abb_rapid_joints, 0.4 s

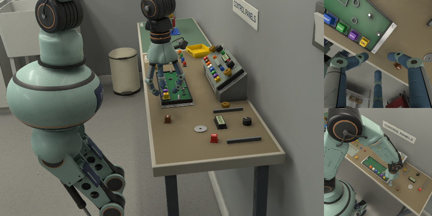R joints 38 19 124 9 31 38, 297 -242 71, 0 1 -100, 11 -99 -1, 47, tips 0 -32 147, 27 16 147, -27 16 146. Torso joints 289. Base. Camera 231 -1361 542, 4 90 -43, 99 -8 -7
MoveAbsJ [38.3,19.3,124.4,9.2,31.3,37.9], vmax, fine, tool0;
g_MoveTo 47.1;
Set_thumb [0.0,-31.8,146.6];
Set_index [27.1,15.7,146.7];
Set_middle [-27.3,15.7,146.4];
Set_torso [289.5];
Set_base [0.0,0.0,0.0];

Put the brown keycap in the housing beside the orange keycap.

MoveAbsJ [46.3,27.7,114.6,9.2,33.2,33.3], vmax, fine, tool0;
g_MoveTo 47.6;
Set_thumb [0.0,-31.2,146.7];
Set_index [27.5,15.8,146.8];
Set_middle [-27.2,16.1,147.0];
Set_base [-0.1,0.0,0.0];
